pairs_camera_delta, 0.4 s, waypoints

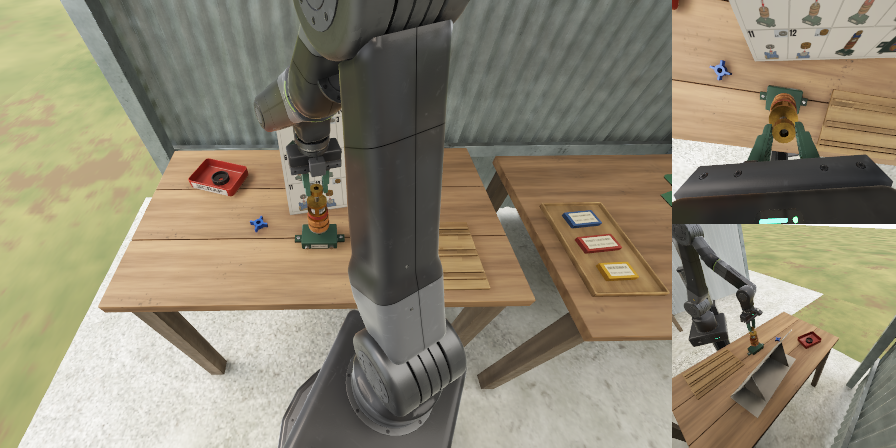R -47 -85 733, 0 63 78, 97 -20 16, 31. Base. Head 26 51. Camera 1544, 0 -63 -78

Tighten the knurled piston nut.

position x=+0 y=+0 z=+1 rotation rx=+0.1 ry=+4.6 rz=+5.6 grip=-31
